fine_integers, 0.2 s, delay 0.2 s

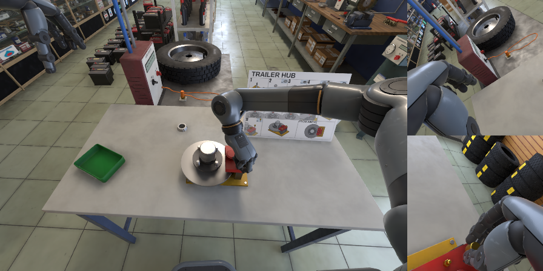R 442 -148 969, 0 2 -100, -87 -49 -1, 9, tips 17 34 124, 25 58 125, 6 61 124, -14 43 57. L 529 296 1317, 0 0 -100, -100 0 0, 96, tips 17 13 122, 29 -106 123, 6 -107 125, -18 -107 121. Head -2 49. Camera 128 -3 1481, 66 -2 -75, -4 -100 0
44165,-14812,96949,-27010,15755,116,941,1733,3395,12367,2450,5824,12475,560,6148,12438,-1353,4256,5665,52864,29619,131656,-22222,22199,25,9600,1692,1270,12194,2906,-10600,12348,560,-10691,12459,-1799,-10702,12099,-375,8509

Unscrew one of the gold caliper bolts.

44078,-14445,96640,-31153,2700,116,0,1984,5995,11288,2351,4529,11977,560,4837,11852,-1342,4262,5653,52904,29696,131636,-22235,22202,14,9600,1692,1271,12194,2906,-10600,12348,560,-10692,12459,-1799,-10702,12099,-365,8504
